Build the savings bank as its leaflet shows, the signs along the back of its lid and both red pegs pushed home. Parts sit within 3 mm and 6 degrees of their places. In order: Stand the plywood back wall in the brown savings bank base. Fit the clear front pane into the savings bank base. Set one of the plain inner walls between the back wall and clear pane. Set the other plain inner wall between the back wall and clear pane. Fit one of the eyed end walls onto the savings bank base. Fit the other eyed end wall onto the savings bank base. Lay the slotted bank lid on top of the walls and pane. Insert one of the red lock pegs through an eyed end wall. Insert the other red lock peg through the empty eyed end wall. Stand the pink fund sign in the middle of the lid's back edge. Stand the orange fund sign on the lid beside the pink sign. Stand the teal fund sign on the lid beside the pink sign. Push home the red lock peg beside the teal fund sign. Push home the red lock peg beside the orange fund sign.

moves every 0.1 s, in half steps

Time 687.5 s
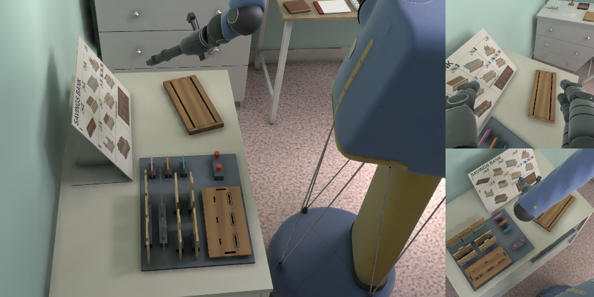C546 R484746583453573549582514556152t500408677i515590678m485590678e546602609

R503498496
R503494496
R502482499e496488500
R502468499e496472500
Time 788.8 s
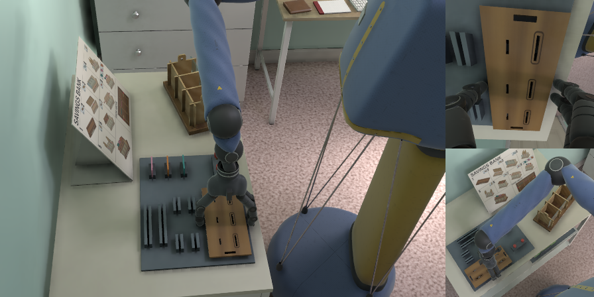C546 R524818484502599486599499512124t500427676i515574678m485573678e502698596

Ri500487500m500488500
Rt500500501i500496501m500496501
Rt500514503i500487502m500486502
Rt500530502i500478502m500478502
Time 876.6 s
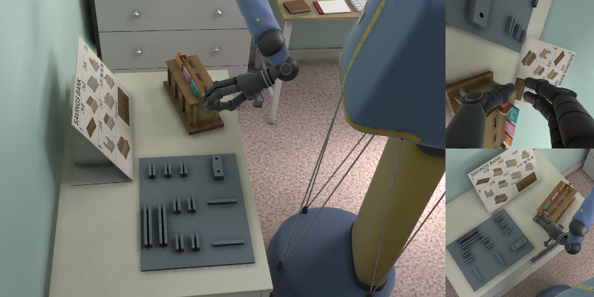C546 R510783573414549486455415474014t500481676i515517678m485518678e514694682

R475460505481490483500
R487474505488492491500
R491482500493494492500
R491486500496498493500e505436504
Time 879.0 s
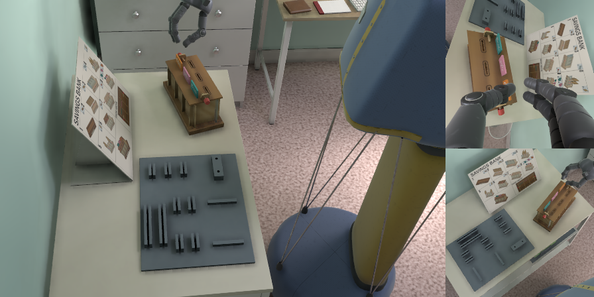C546 R483766635465575444412453492014t500481676i515517678m485518678e590665751

R489546591511508482500e509498504
R493560582513510481500e495512498
R497574568514510483500e491532500
R502582552512510484500e482532496
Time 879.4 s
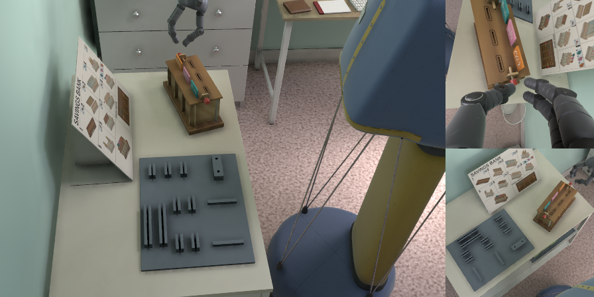C546 R482781653472583452406466495014t500481676i515517678m485518678e591668751

R504576532509510488500e475518491
R506554510508506493500e477514492
R509534495e485512494
R508518493503502501500
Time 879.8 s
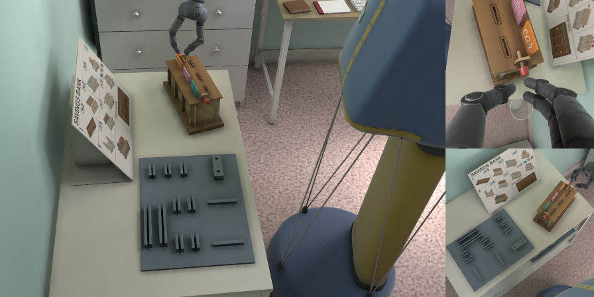C546 R483793656474586456405470498014t500481676i515517678m485518678e587671750

R504508495
hold
hold
hold
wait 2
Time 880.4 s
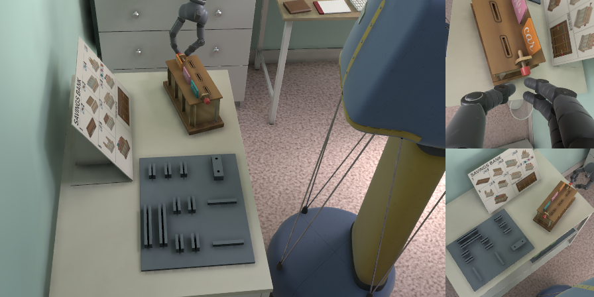C546 R483793655474586456405470498014t500481676i515517678m485518678e586672750

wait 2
R502498495
R504498491
R504498491503500501500
R505496493
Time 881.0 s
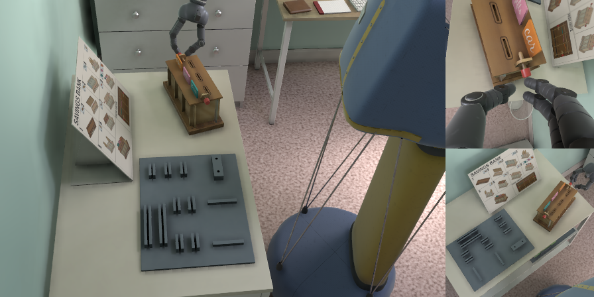C546 R483794654473586457405470498014t500481676i515517678m485518678e586672749

R503496494
R502496495
R503494496
hold
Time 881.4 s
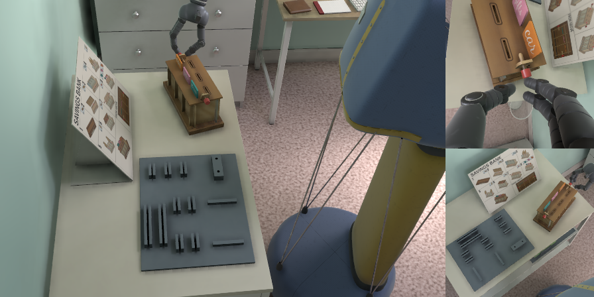C546 R484793654473586457405470498014t500481676i515517678m485518678e586672749

R503494496
R503496496
hold
Ri500500501
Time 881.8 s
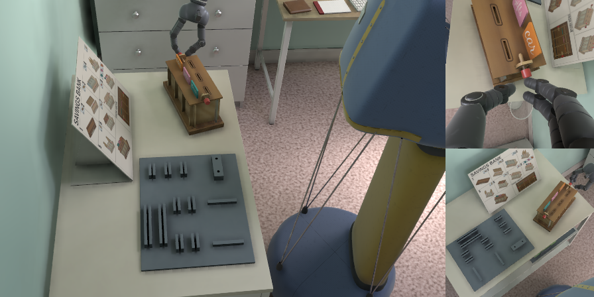C546 R484793654473586457405470498014t500481676i515517678m485518678e586672749

hold
R502498499
R500498500
R499498503
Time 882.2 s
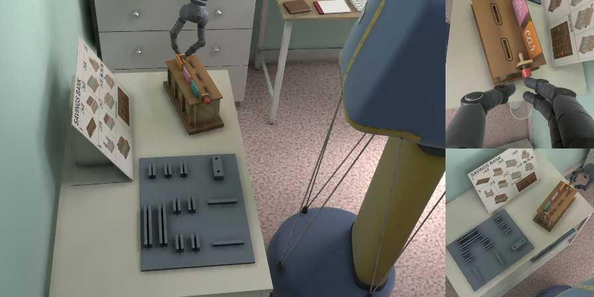C546 R484793654473586457405470498014t500481676i515518679m485518678e586672749

R498496505
R498496505
hold
R502498499
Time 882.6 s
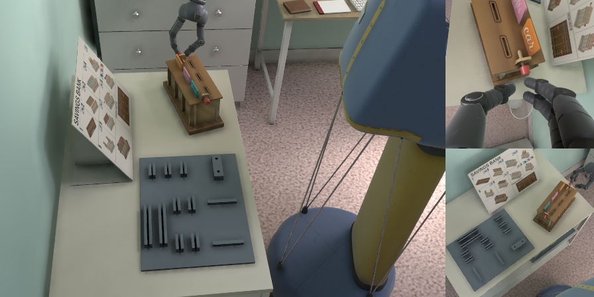C546 R483793655473586457405470498014t500481676i515518679m485518678e586672750

hold
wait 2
R500484504500502500500t500492500i500508500m500508500
R499468507501502502500t500483500i500517499m500517500
R506452506504504507500t500483500i500517499m500517500
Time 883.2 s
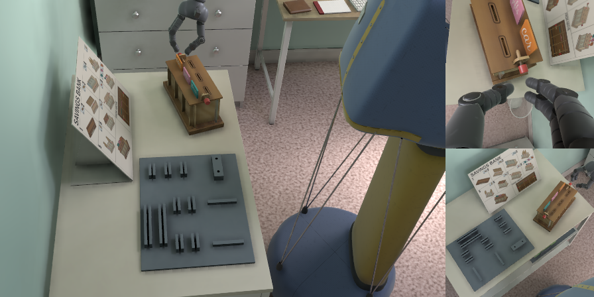C546 R483790656473586458405469499027t500474677i515523678m485524678e588671750

R512440500507508512500t500489500i500512500e540486514
R518422495509512516500e548480516
R523408492513514518500e553484516
R528402489515516519500e546484513
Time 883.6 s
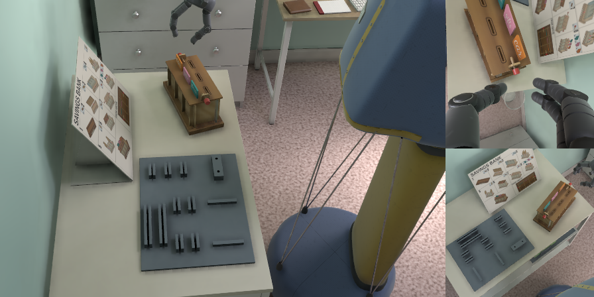C546 R486774656460585466409458504049t500463677i515535678m485535678e598667754

R529404486515514519500e537482509
R526408485517512514500e514470501
R524420486517510506500e492466493
R516438488513504499500e487470493
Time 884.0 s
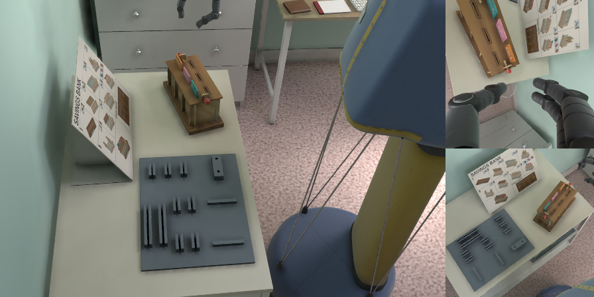C546 R491755654448583480415448507049t500463677i515535678m485535678e601661754

R509458492e495480496
R506476494503498496500e502488499
R507486496
hold
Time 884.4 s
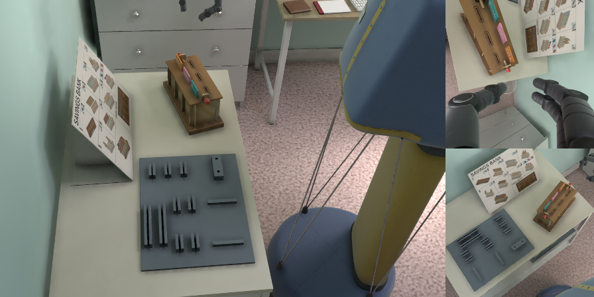C546 R493749654450585482414450505050t500463677i515535678m485535678e600657753

R503494496
hold
hold
R501498497
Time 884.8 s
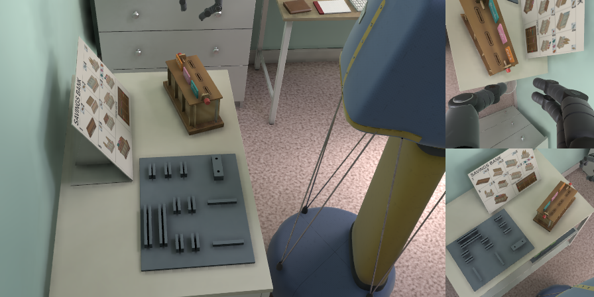C546 R493749654450585482414450505050t500463677i515535678m485535678e600657753

hold
hold
hold
hold
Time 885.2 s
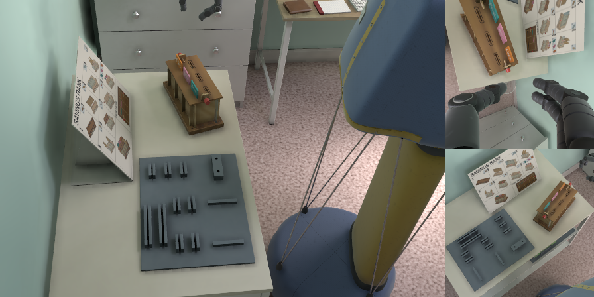C546 R493749654450585482414450505050t500463677i515535678m485535678e600657753

hold
hold
hold
hold
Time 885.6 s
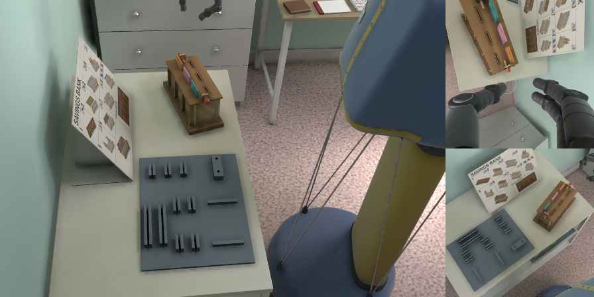C546 R493749654450585482414450505050t500463677i515535678m485535678e600657753

done
